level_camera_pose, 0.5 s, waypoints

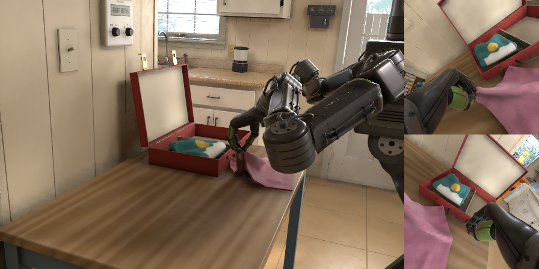R 237 322 1309, -8 100 -6, -93 -5 37, 0, tips 14 44 124, 21 53 126, 4 52 125, -13 51 122, -27 53 109. L 134 340 1076, 0 100 7, 94 2 -33, 0, tips 16 -42 122, 21 -57 124, 4 -58 125, -12 -54 121, -27 -56 109. Base. Camera 461, 1 27 96, 100 -4 0
R559580577492600494407495537000t500500500i500500500m500500500r500500500l500500500 L534585519500600507594502467000t500500500i500500500m500500500r500500500l500500500 B500500500

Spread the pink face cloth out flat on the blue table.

Rt501503499i500497499m500499499r500499500 L531591513499600505597502475000t501488495i499507498m500504498
